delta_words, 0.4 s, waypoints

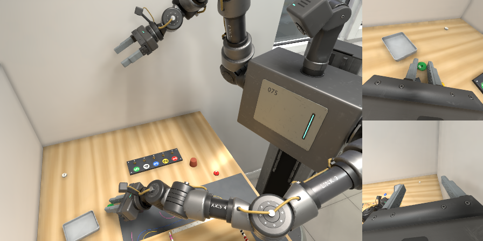R -201 376 794, -81 47 -34, -41 -4 91, 92. L -231 755 461, -83 53 16, 22 4 98, 24. Base. Camera 790, 0 64 77, 100 0 0

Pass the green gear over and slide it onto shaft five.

R left 9 down 87 near 91 tipaway 2 ccw 17 tipright 9 close 52 L right 3 up 38 away 1 tipnear 18 cw 7 tipleft 3 close 24 B500500500
